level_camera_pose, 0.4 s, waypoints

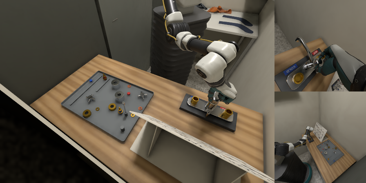R 341 475 343, 1 100 0, 99 -1 -10, 16, tips 14 26 124, 17 68 125, 6 45 69, -10 42 62, -22 41 56. Base. Camera 589, -3 76 65, 100 4 0
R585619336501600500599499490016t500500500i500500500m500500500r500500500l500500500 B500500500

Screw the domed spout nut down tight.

R585619336501600500599499490023t501495500i499506500m500500499l501500499
